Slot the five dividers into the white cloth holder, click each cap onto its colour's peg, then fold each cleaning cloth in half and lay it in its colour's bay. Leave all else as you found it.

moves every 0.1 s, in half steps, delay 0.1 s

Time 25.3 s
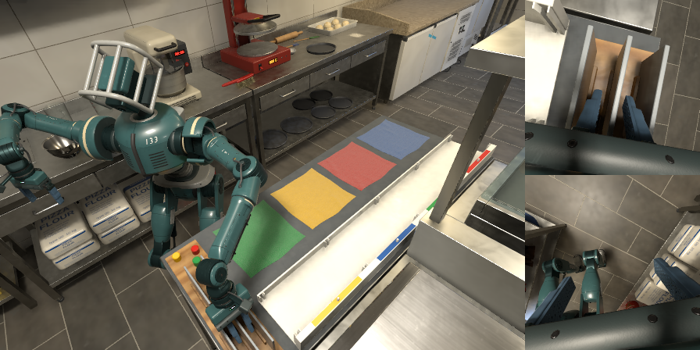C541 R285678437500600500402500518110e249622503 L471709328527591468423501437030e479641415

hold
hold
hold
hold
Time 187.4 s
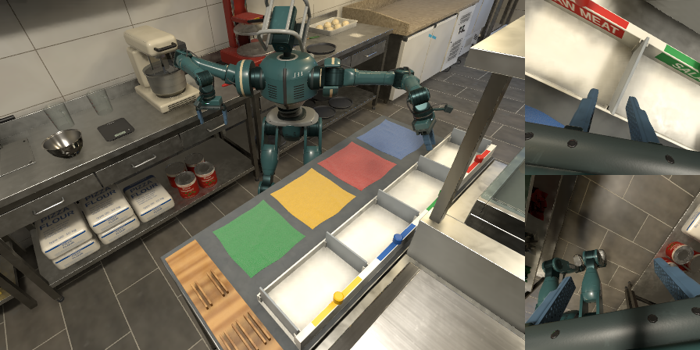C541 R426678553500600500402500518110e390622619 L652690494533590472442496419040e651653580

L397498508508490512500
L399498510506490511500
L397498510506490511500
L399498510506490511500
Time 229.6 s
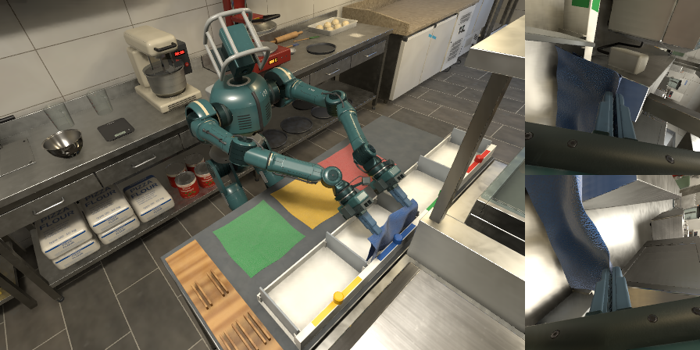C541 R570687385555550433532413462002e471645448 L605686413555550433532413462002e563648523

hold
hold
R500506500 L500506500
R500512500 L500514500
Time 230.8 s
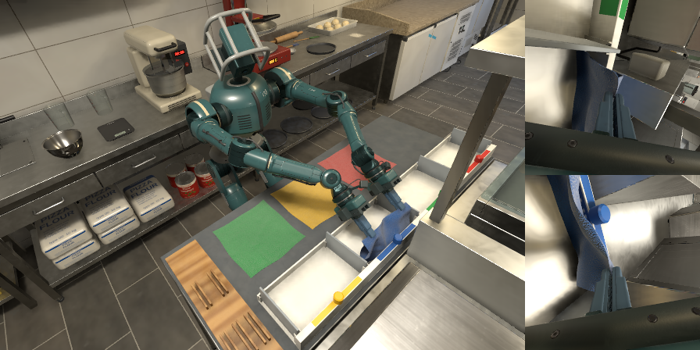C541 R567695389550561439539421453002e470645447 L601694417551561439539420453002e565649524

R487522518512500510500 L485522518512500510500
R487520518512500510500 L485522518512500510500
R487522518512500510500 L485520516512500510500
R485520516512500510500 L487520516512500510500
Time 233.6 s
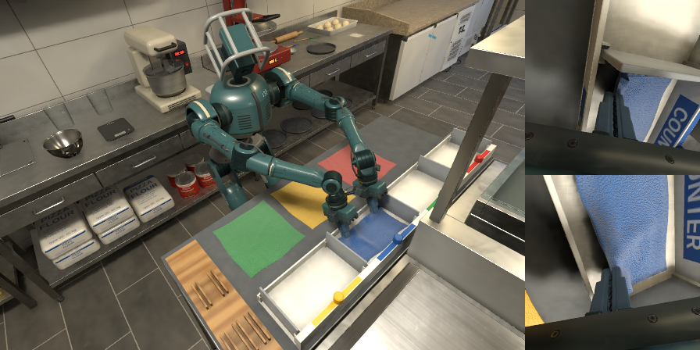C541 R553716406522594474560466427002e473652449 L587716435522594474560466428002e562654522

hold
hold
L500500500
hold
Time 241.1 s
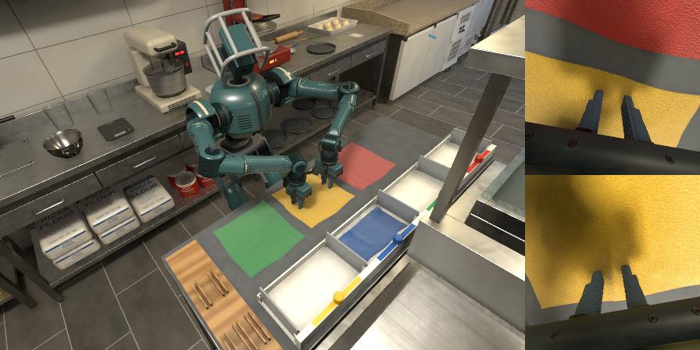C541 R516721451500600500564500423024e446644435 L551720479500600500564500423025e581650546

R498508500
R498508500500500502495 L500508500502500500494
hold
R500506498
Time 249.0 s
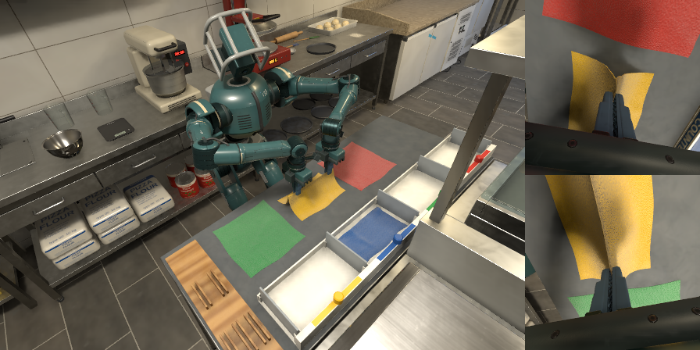C541 R516701451500600500564500423002e444635435 L551700479500600500564500423002e581641547

R503462496 L505462497
R505462493 L507462493
R508464489498500500500 L510464490498500498500
R511466486496500497500 L511464486496500497500
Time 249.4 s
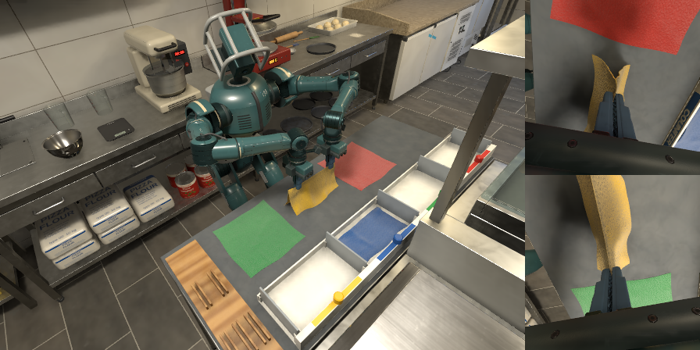C541 R517693449500600500564500423002e444632436 L553692478500600500564500423002e580638547

R513466482495500495500 L513466482495500495500
R516468480494500497500 L516468480495500495500
R518468479494500497500 L518468479495500495500
R518468479494500497500 L518468479494500497500
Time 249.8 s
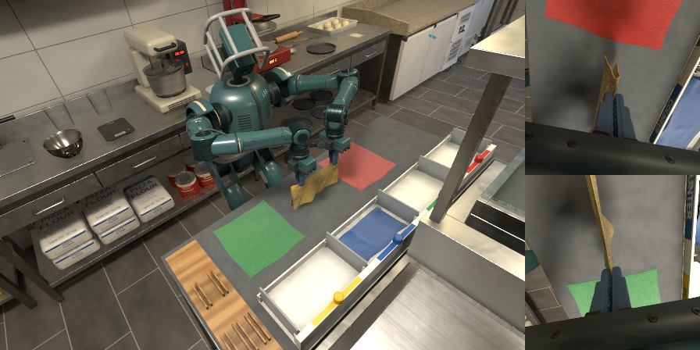C541 R521686446503600497564495423002e445629437 L556685474503600496564495423002e579634546

R518466479495500495500 L518468479494500497500
R516468480495500495500 L516468478497500495500
R513474484 L513474482497500495500
R510480488496500497500 L510480488
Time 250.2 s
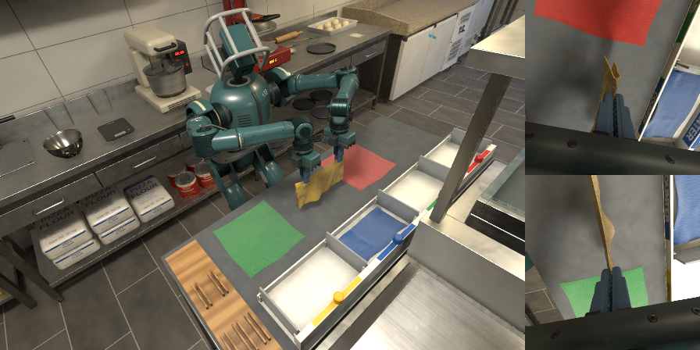C541 R524680441506600493564491423002e446627439 L559679469506600493564491423002e577632544

R507490493 L507490493
L502496498498500500500
hold
L500500500
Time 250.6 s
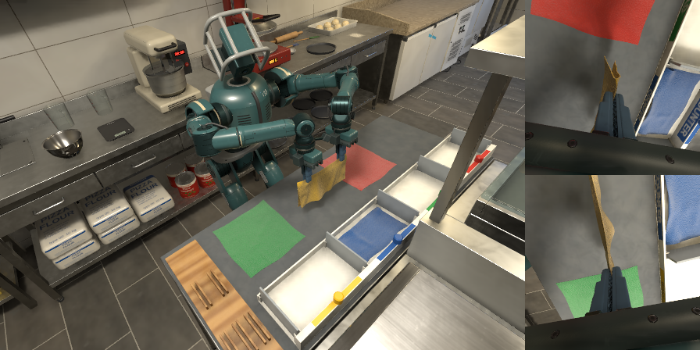C541 R525678441507599492564490423002e447626439 L560678469506600492563490423002e577631544

R500500500
hold
hold
B500499500
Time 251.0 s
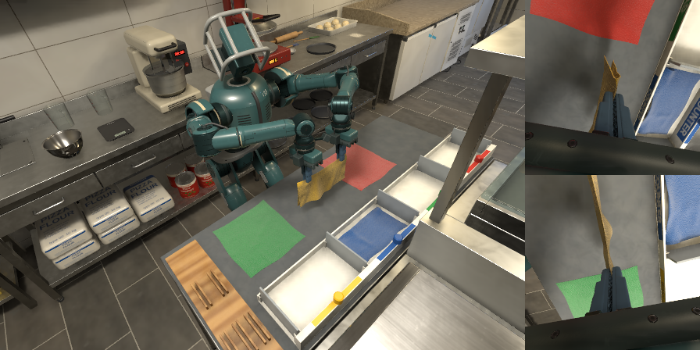C541 R525678441507599492564490423002e447626439 L560678469506600492564490423002e577631544

B500496500
B500492500
B500488500
B500483500
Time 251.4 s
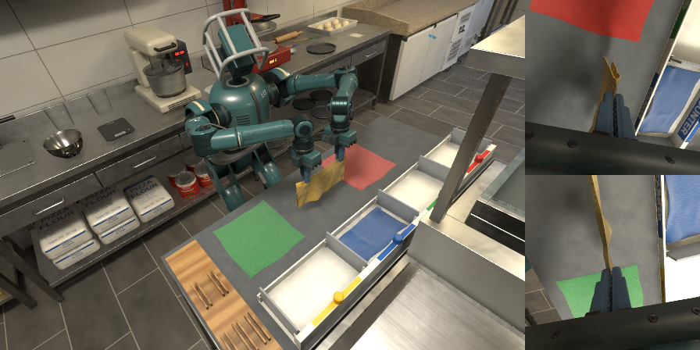C541 R523678439507599492564490423002e444626437 L558678467506600492564490423002e575631543

B500479501
B500475501
B500472501
B500469500
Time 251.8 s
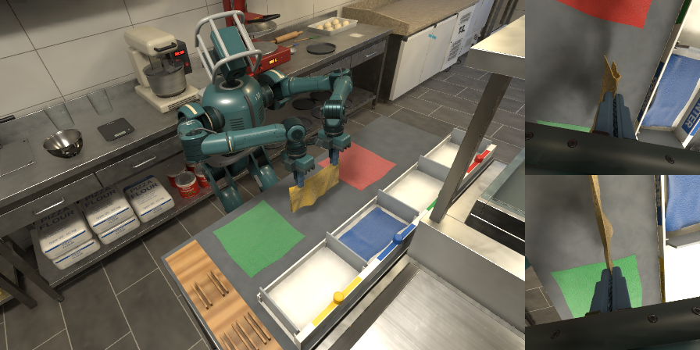C541 R515678433507599492564490424002e437626431 L550678461506600492564490424002e567631537

B500466500
B500464501
B500463501
B500462501
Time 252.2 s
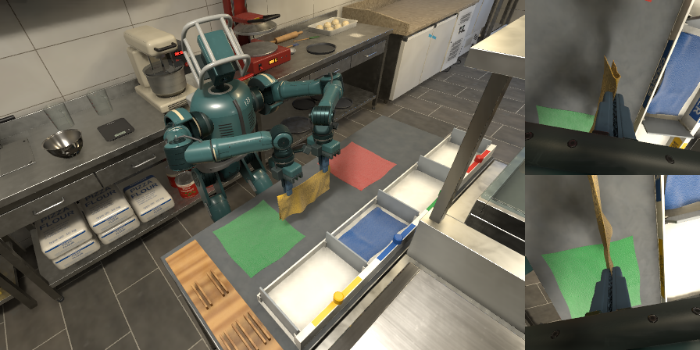C541 R504678423507599492564490424002e426626421 L539678452506600492564490424002e556631527

B501460501
B501460501
B500460501
B500462500
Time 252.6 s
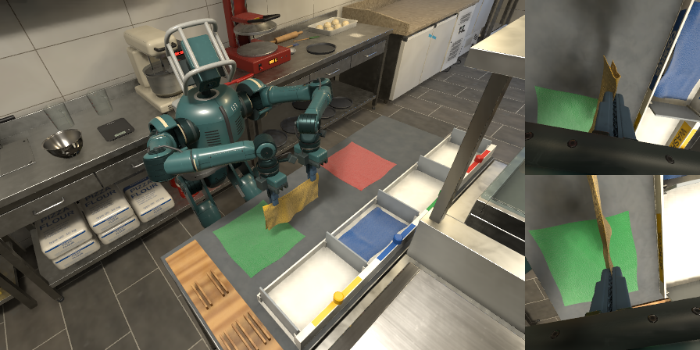C541 R492679413507599493564490424002e413626411 L526678441506600492564490424002e543631517

B500463501
B500465501
B500466501
B500469500
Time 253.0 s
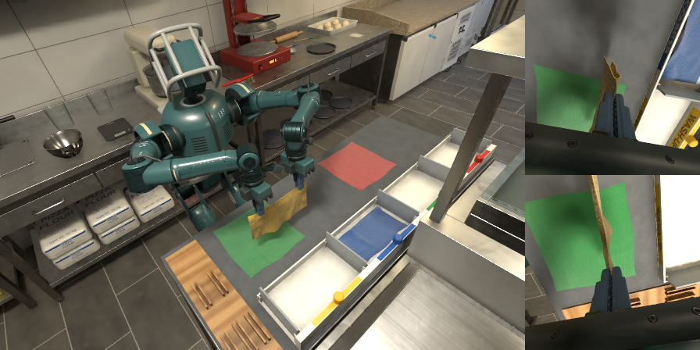C541 R480678403507599493564490424002e402626401 L515678432506600492564490424002e532631508

B500472500
R500500500 B500476500
B500480501
B500484501
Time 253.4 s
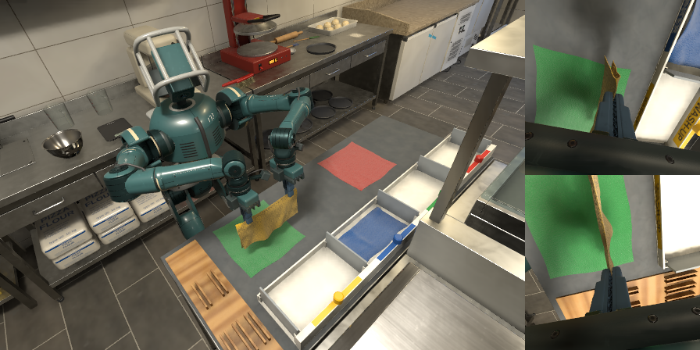C541 R472678397507599493564490424002e394626394 L507678425506600492564490424002e524631501

B500488500
B500492500
hold
hold
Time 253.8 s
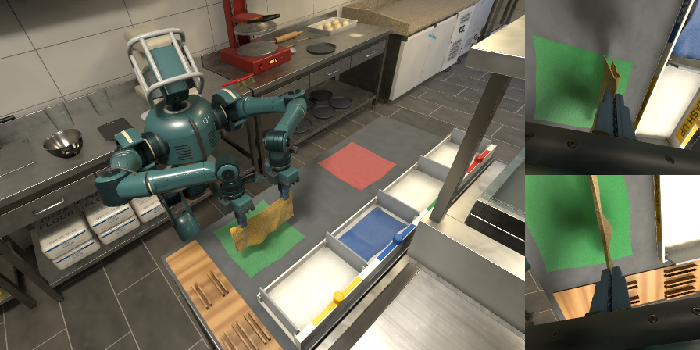C541 R469678394507599493564490424002e391626392 L504678423506600492564490424002e521631499

hold
R508498491496500497500 L508498491496500497500
R514496480493500495500 L514496480493500495500
R523492472490500490500 L522492469490500490500
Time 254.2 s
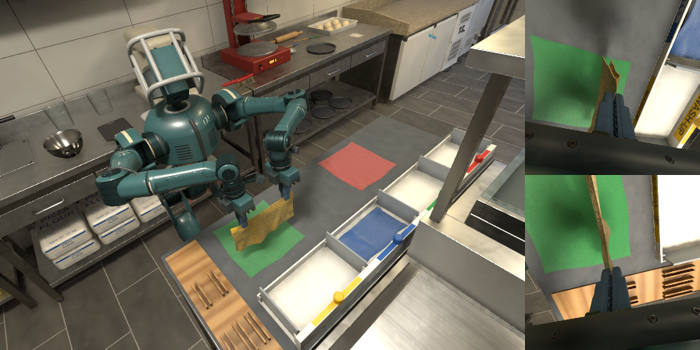C541 R471678393509599490564487424002e392626392 L506677421508599490564487424002e521631499

R529490464486502487500 L527490464486500487500
R531490461484502487500 L529490461484502487500
R531490461484500487500 L529490461484502487500
R531490461484500487500 L532490459482500487500
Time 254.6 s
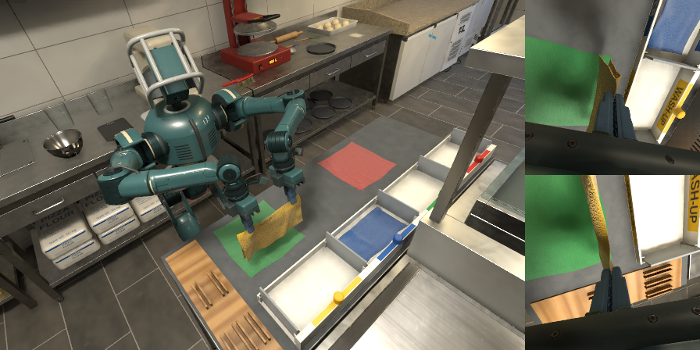C541 R477676385517596480562474426002e393626393 L512675413516597480562474426002e520630497

R531490461484500487500 L530490459482500487500
R531490461484502487500 L531492461484500487500
R533492461484502487500 L529494461484500487500
R533494461484500485500 L529494461484500485500
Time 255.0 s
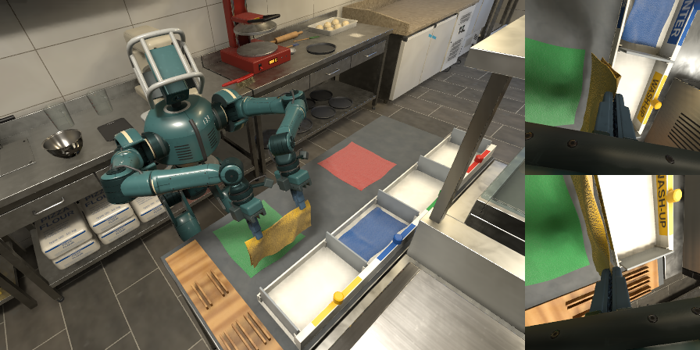C541 R484674377525592469558460429002e395626394 L519673405526592469559460430002e519631495

R531496461482500485500 L529494461482500485500
R531496461482500485500 L531496461482500487500
R533498461482500487500 L531498461482500487500
R533498461484500487500 L531500461482502487500
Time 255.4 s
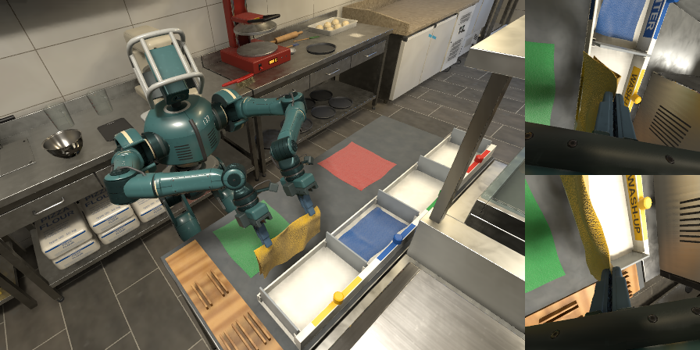C541 R490674369534584458554446435002e397627394 L525673397535584458554446435002e518632494

R533498461484500485500 L531502461482502487500
R531500461482500485500 L531502461482500487500
R531504461482500485500 L529502461484500487500
R531506463484500487500 L531504461484500487500
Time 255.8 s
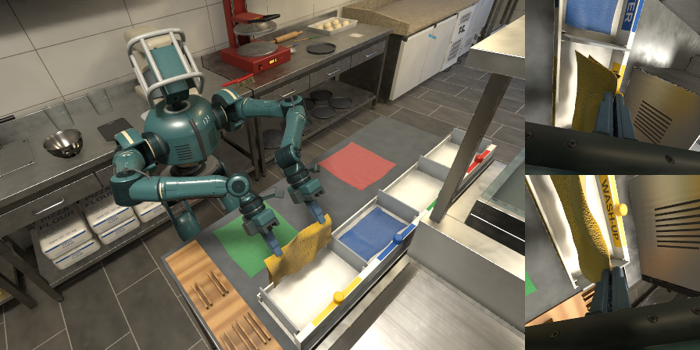C541 R497674360542575449548434442002e399630394 L532673389542575449548434442002e517634491

R531506463486500487500e517510505 L531508463486500487500
R531508465488500490500 L529508464486500489500
R531508463488500490500 L529508464486500489500
R531510465488500490500 L529510464488500490500e487510479
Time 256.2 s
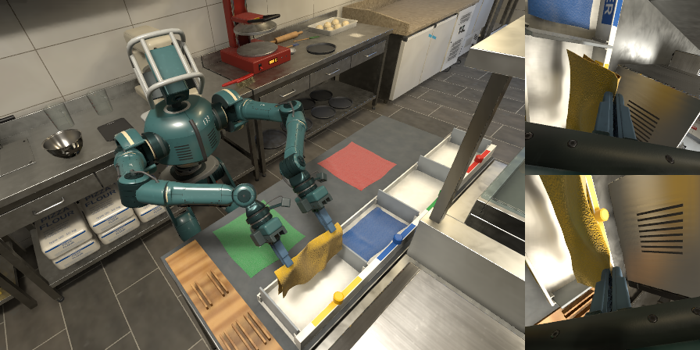C541 R503675353547566442542425449002e404633395 L538675381548566442542425449002e516638488

R529510464486500487500 L529512464488500490500
R528512466486500487500 L527512464486500489500
R528514468488500490500 L526516468486500489500
R526520470489500492500 L524520470489500492500
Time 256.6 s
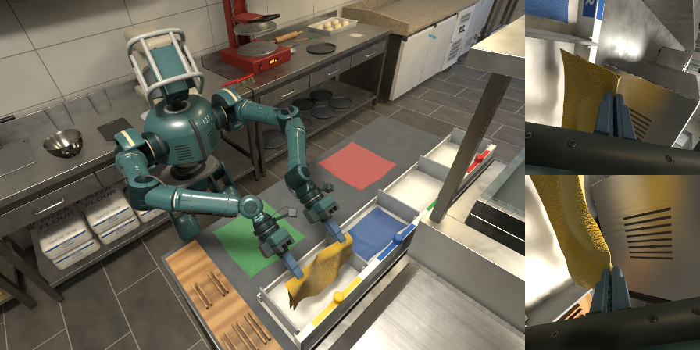C541 R509678346552557436536418456002e408638397 L544677374552556436536417456002e513642484

R521524471491500492500 L521524473491500494500
R521528475493500493500 L519528475493500495500
R518530479 L518532479
R515530486496500497500 L513530484496500497500
